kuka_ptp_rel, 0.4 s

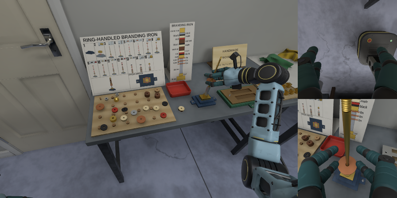R joints 21 25 27 103 52 -86 58, 572 -405 935, 79 30 -54, 36 -93 0, 34, tips 19 -25 131, 19 25 131, -19 26 131, -19 -26 131. L joints 85 114 -105 143 -105 76 -59, 251 369 789, 0 0 -100, 0 -100 0, 112, tips 19 66 131, 19 -66 131, -19 -66 131, -19 66 131. Torso joints 600. Base. Head -12 45. Camera 132 -17 1303, 69 -15 -71, -21 -98 0

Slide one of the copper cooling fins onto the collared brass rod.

R: PTP_REL {A1 -2.80, A2 -1.68, A3 0.45, A4 -0.78, A5 -0.19, A6 2.84, A7 -2.63}
R: GRIP(34.6)
R: SET_ring({ring_x 0.0, ring_y 1.0, ring_z 0.1})
